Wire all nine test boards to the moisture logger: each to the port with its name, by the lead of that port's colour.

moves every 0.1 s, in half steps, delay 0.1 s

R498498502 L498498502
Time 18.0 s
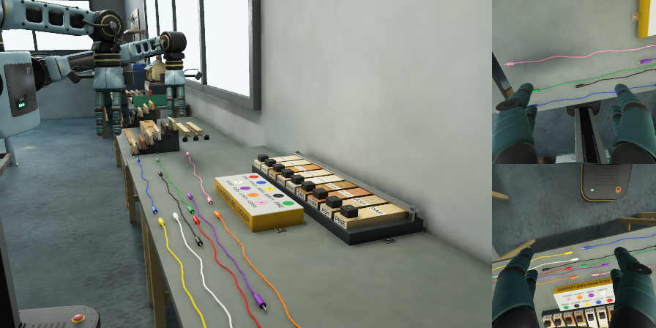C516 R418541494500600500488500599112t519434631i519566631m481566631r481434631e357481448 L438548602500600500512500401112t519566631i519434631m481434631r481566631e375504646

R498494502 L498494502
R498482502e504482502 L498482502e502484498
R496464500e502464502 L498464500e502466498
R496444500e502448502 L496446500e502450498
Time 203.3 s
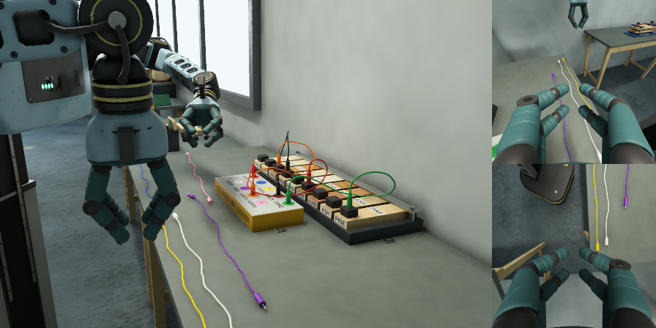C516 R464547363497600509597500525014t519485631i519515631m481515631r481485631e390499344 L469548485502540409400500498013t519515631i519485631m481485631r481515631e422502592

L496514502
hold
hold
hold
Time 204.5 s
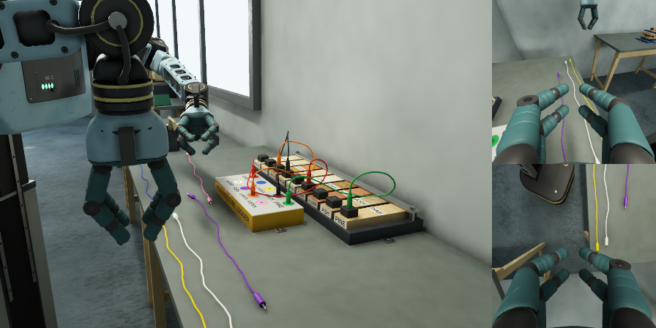C516 R464547363497600508597500525014t519485631i519515631m481515631r481485631e390499344 L468552485510537408401500489013t519515631i519485631m481485631r481515631e420502593

Le500504498
Le500502498
Le500502498
L498498500e500504498
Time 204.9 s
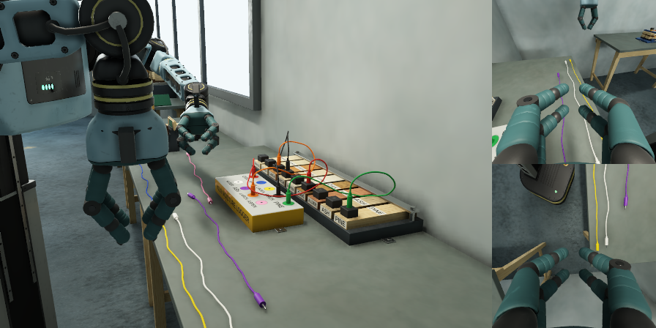C516 R464547363497600508597500525014t519485631i519515631m481515631r481485631e390499344 L468552485510537408401500489013t519515631i519485631m481485631r481515631e420502593

Le500504498
hold
hold
hold
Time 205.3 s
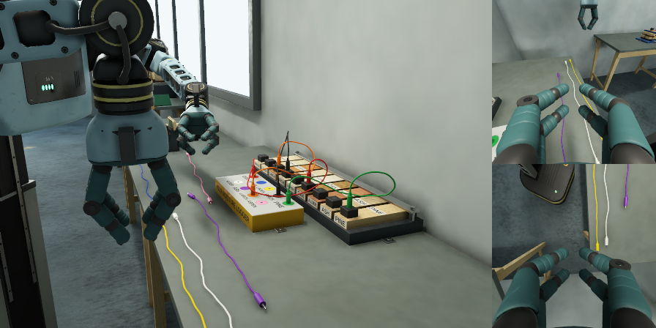C516 R464547363497600508597500525014t519485631i519515631m481515631r481485631e390499344 L468551485510537408401500489013t519515631i519485631m481485631r481515631e420502593

hold
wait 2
L498500502 B499503500
B494512500
B486526501
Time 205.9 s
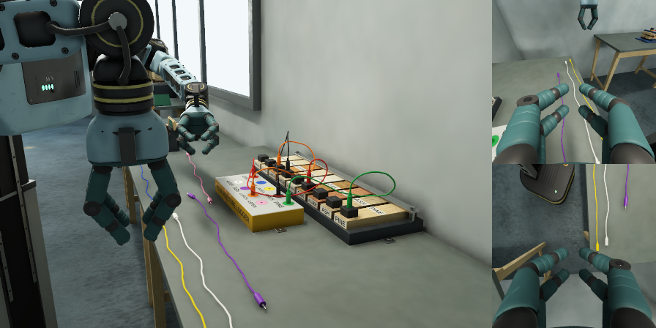C516 R464547363497600509597500525014t519485631i519515631m481515631r481485631e390499344 L468552485510538408401500489013t519515631i519485631m481485631r481515631e420502593

B480538501
B477544502
B479541502
B484531501
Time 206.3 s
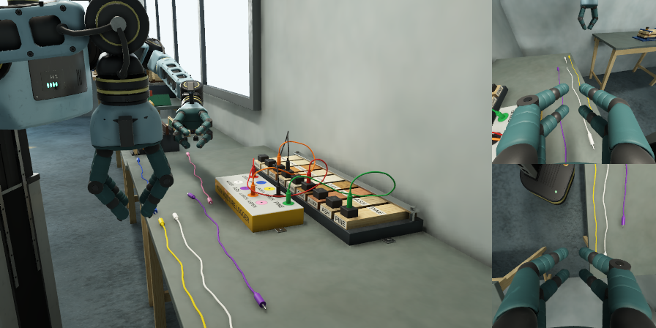C516 R458546382498600508597500526014t519485631i519515631m481515631r481485631e386499359 L462551504511537408401500488013t519515631i519485631m481485631r481515631e414502609

B492515500
hold
hold
hold
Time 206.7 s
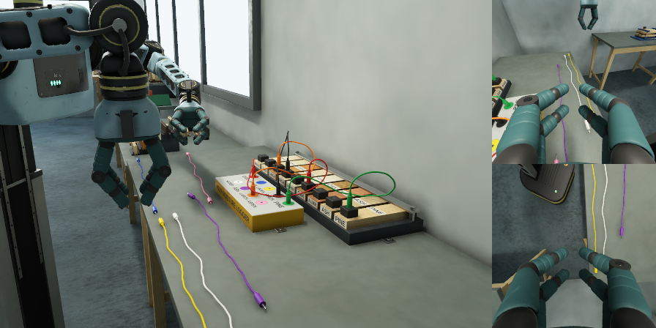C516 R457547388497600508597500526014t519485631i519515631m481515631r481485631e384499368 L461552510511537408401500488013t519515631i519485631m481485631r481515631e412503618

hold
hold
hold
hold
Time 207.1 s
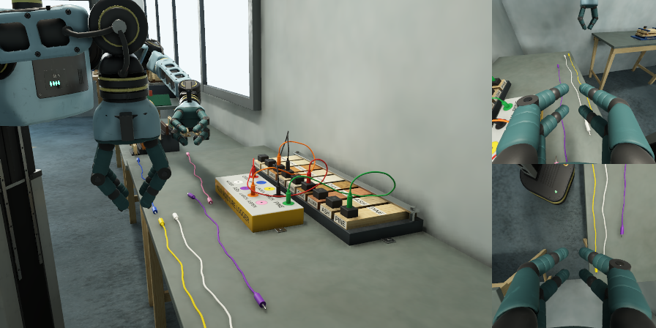C516 R457547388498600508597500526014t519485631i519515631m481515631r481485631e384499368 L461552510511537408401500488013t519515631i519485631m481485631r481515631e412502617

hold
hold
hold
hold
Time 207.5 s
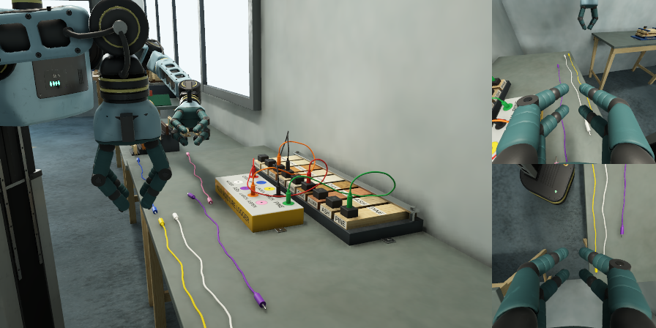C516 R457547387497600509597500526014t519485631i519515631m481515631r481485631e384499368 L461552510511537408401500488013t519515631i519485631m481485631r481515631e412502617

hold
hold
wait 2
Le500504498
Le500504500
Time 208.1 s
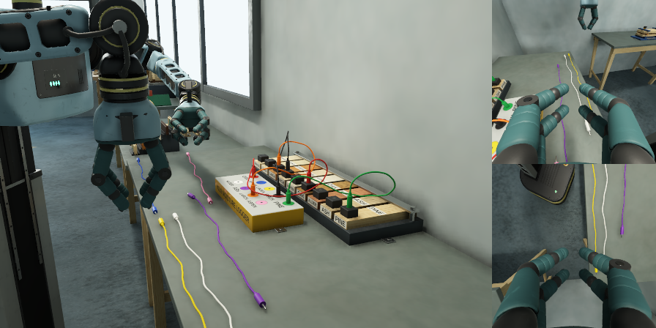C516 R457547387497600508597500526014t519485631i519515631m481515631r481485631e384499368 L461552510511537408401500488013t519515631i519485631m481485631r481515631e412502617

Le500504498
Le500504498
hold
hold
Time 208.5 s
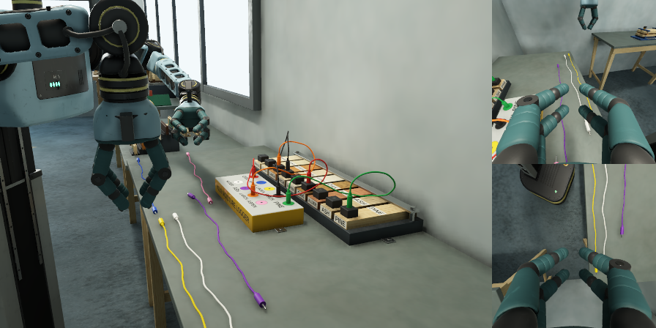C516 R457547388497600508597500526014t519485631i519515631m481515631r481485631e384500368 L461552510511537408401500488013t519515631i519485631m481485631r481515631e412503617

L498498500e500502498
hold
hold
hold
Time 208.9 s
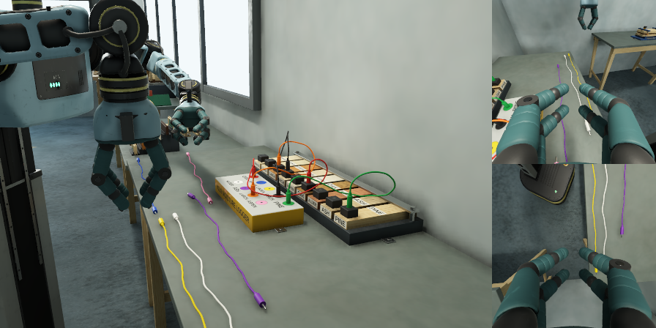C516 R457547388497600508597500526014t519485631i519515631m481515631r481485631e384500368 L461552510511537408401500488013t519515631i519485631m481485631r481515631e412503617

hold
Le484532500
Re502496500 L498500502e437626490
Le403682469
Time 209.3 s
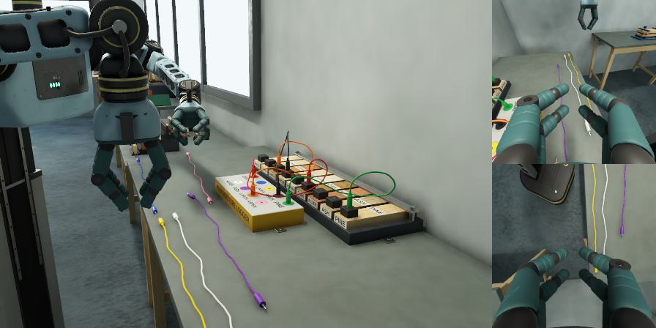C516 R457547388497600508597500526014t519485631i519515631m481515631r481485631e384500368 L461552510511537408401500489013t519515631i519485631m481485631r481515631e412504617

hold
hold
hold
hold
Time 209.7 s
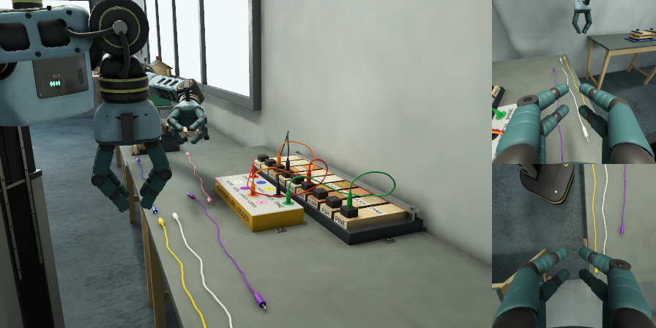C516 R457547387497600509597500526014t519485631i519515631m481515631r481485631e384499368 L460551508509536407400500491013t519515631i519485631m481485631r481515631e401525614

L512500501496494500500
L514504499492488497500
L489528505490482497500
L453558512488480497500
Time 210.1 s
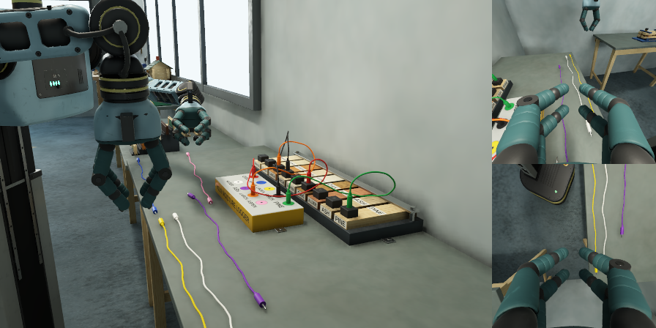C516 R457547388497600508597500526014t519485631i519515631m481515631r481485631e384499368 L462552510513535407401500486013t519515631i519485631m481485631r481515631e399528613

L424584517488482497500
L410596518490484497500
L398594518494488499500
L392586520496490500500
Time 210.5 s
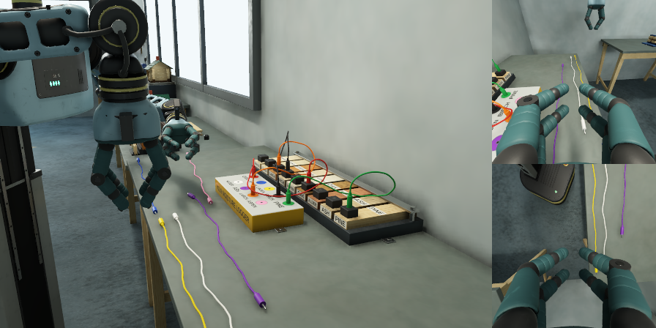C516 R457547388497600508597500526014t519485631i519515631m481515631r481485631e384499368 L453564512524528407403500475013t519515631i519485631m481485631r481515631e380533609

L398576518496494500500
L414570516498496500500
L445568509e453504465
L471564505500500500500e486516477
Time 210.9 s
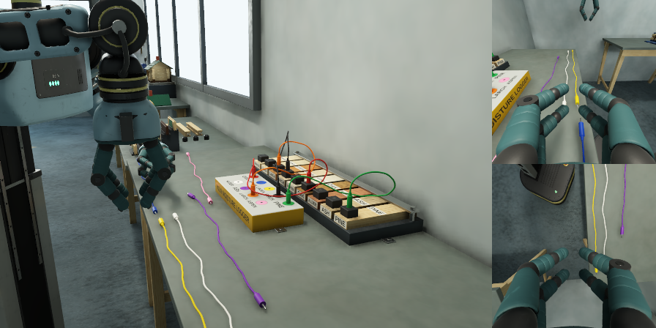C516 R457547387497600509597500526014t519485631i519515631m481515631r481485631e384499368 L436578515529526408405500470013t519515631i519485631m481485631r481515631e358533600

L492550501
L498536502
L500520502
L498512502
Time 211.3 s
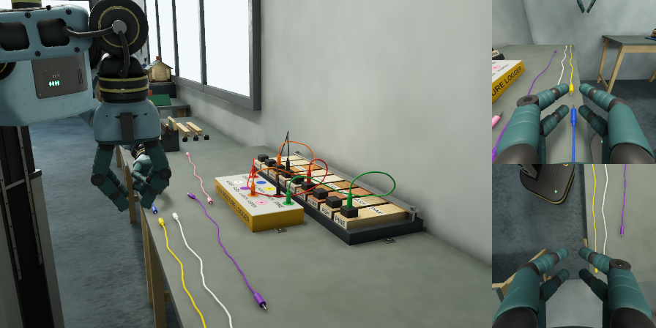C516 R457547387497600508597500526014t519485631i519515631m481515631r481485631e384499368 L432587516530525408405500470013t519515631i519485631m481485631r481515631e356536596

hold
hold
L500502502
hold
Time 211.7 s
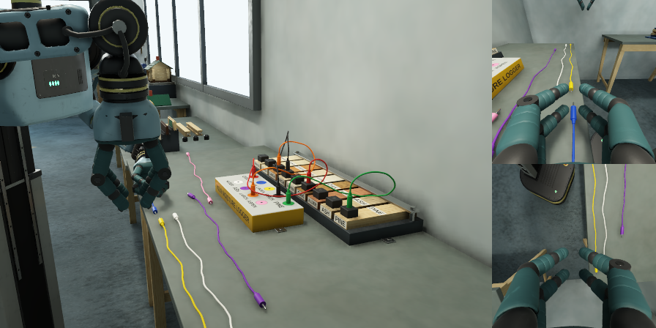C516 R457547387497600508597500526014t519485631i519515631m481515631r481485631e384499368 L432589516529526408405500470013t519515631i519485631m481485631r481515631e357536596

hold
hold
L498504502
L498510502
L498522500
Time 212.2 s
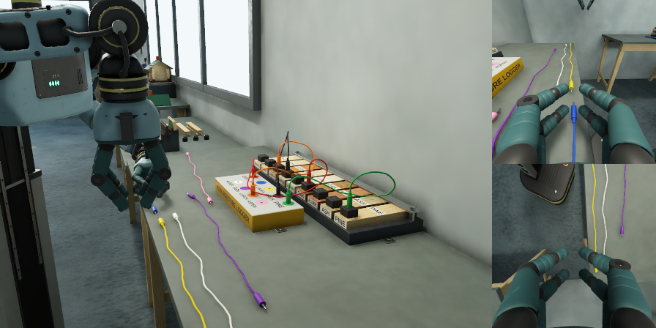C516 R457547387497600508597500526014t519485631i519515631m481515631r481485631e384499368 L432589516529526408405500470013t519515631i519485631m481485631r481515631e357537595

L498530500500498500500
L498534500
L498532502
L500526502
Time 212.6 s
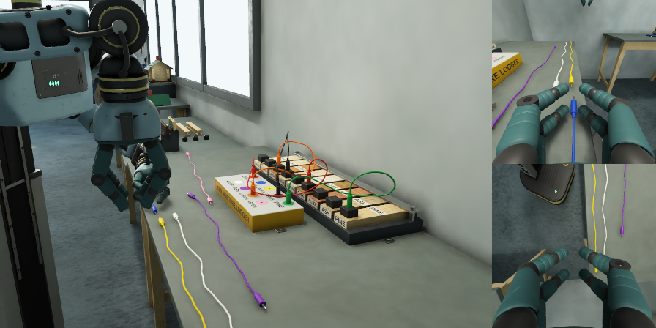C516 R457547387497600508597500526014t519485631i519515631m481515631r481485631e384499368 L432594516530526408405500469013t519515631i519485631m481485631r481515631e357539593

L498518502
L500510502
L498506502
hold
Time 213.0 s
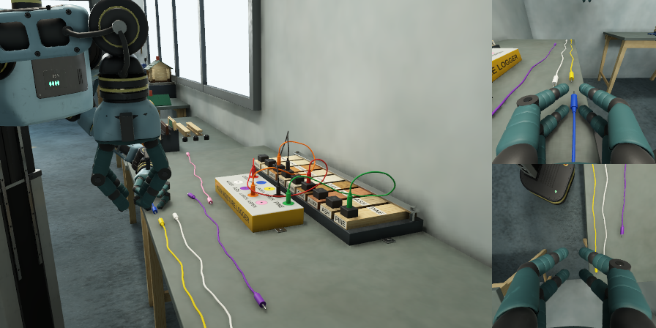C516 R457547387497600508597500526014t519485631i519515631m481515631r481485631e384499368 L433597516530526408405500469013t519515631i519485631m481485631r481515631e357541592

hold
Lm500507500r500491499
Lm500519493r500482494
hold
Lm499512495r499490496
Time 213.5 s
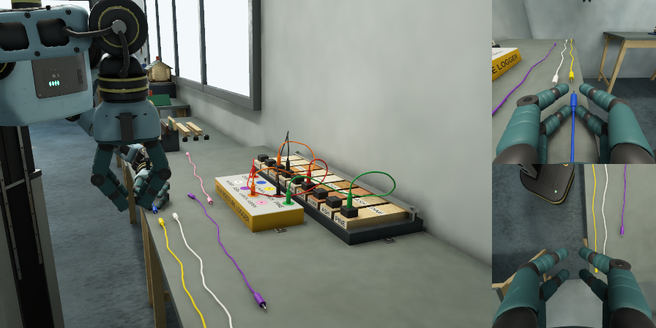C516 R457547387497600508597500526014t519485631i519515631m481515631r481485631e384499368 L432597516530526408405500469013t519515631i519485631m481490631r481508630e357541592

Lm498511495r499491496
Lm497510495r499491496
Lm497510496r499491496
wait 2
L498494502
L500484500
